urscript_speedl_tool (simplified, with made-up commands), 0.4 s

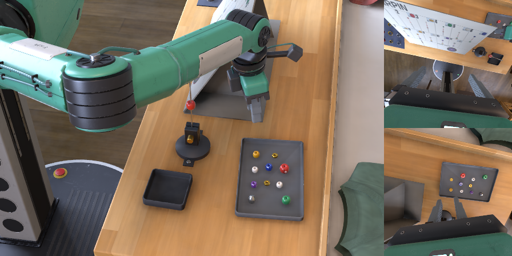R 101 916 992, 11 99 2, 18 0 -98, 30. L -29 682 1262, 0 100 0, -16 0 -99, 110. Camera 1901, -2 70 72, 100 3 0

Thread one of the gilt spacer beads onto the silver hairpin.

right: speedl(in_tool([0.082, 0.040, 0.179, 0.00, -0.25, 0.00]), a=5)
right: rq_move(186)
left: speedl(in_tool([0.001, -0.001, 0.000, 0.00, 0.00, 0.00]), a=5)
left: rq_move(0)
